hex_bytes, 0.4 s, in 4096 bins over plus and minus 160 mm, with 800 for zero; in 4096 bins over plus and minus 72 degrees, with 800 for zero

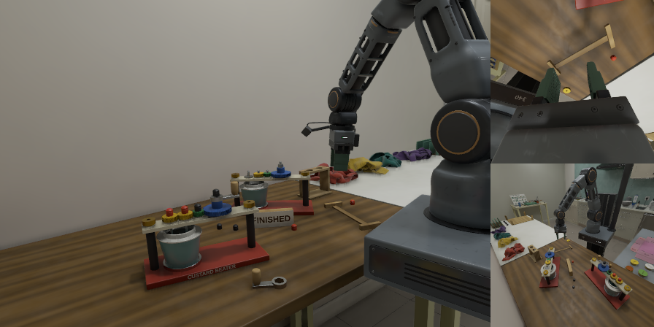R 265 198 910, -9 100 1, 11 0 99, 47. Base. Camera 365, -1 19 98, 100 6 0

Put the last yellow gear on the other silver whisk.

3B369297D7FD8287F7805800800800
